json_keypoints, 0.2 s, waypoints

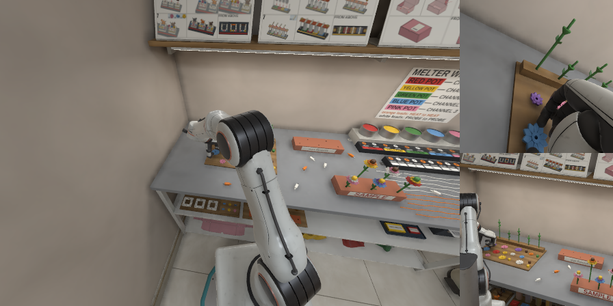R 708 154 11, -1 0 -100, 76 -65 0, 23, tips 23 35 155, 24 95 157, 9 62 96, -14 58 86, -30 57 77. Base. Camera 23 148 688, 70 -8 -71, -12 -99 0
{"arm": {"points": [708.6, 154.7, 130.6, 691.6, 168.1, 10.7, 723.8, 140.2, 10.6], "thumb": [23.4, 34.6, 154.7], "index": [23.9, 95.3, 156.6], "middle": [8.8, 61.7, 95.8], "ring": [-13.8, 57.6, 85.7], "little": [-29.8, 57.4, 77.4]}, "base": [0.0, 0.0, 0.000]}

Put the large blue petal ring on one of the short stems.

{"arm": {"points": [715.1, 148.7, 155.4, 703.9, 157.0, 35.4, 725.7, 139.9, 35.4], "thumb": [23.5, 40.5, 153.0], "index": [24.3, 89.4, 155.1], "middle": [8.8, 61.7, 91.8], "ring": [-14.3, 58.6, 81.6], "little": [-29.9, 58.1, 75.1]}, "base": [0.2, 0.1, 0.000]}
